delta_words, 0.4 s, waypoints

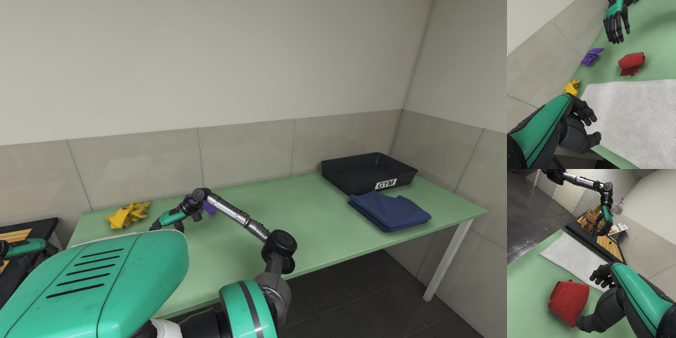R -318 637 677, -20 98 -6, -95 -21 -24, 71, tips 15 4 124, 21 90 125, 4 90 125, -13 90 122, -27 90 109. L -660 626 537, 3 100 8, -42 9 -90, 19, tips 15 -30 124, 21 -64 125, 4 -64 126, -13 -64 121, -28 -66 109. Base. Camera 774, 0 45 89, 100 -1 0

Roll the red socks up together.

R down 74 near 10 tipnear 5 cw 4 tipleft 22t500500500r501500500l500501500 L right 0t500500500i500500500m500500500 B500500500
